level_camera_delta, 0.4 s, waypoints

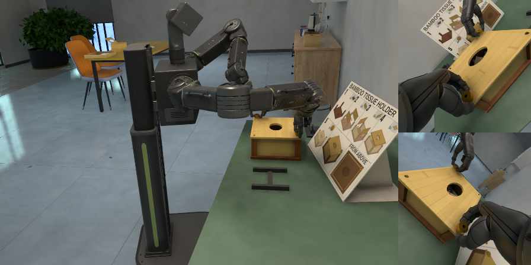R 339 482 1149, 0 100 -2, 11 2 99, 25, tips 12 21 104, 20 60 105, 5 58 105, -8 34 55, -18 33 50. L 219 480 1376, -2 100 1, -93 -2 36, 25, tips 13 -21 104, 20 -58 105, 5 -57 105, -8 -33 55, -18 -33 50. Base. Camera 592, -2 37 93, 100 6 0

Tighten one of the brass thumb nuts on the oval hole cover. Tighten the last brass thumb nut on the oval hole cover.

R501499502502445500497t500503500i500501500m500499501r500500500l500500500 L499500498500445498481t500496500i500504500m500504500r500500500l500500500 B500500500
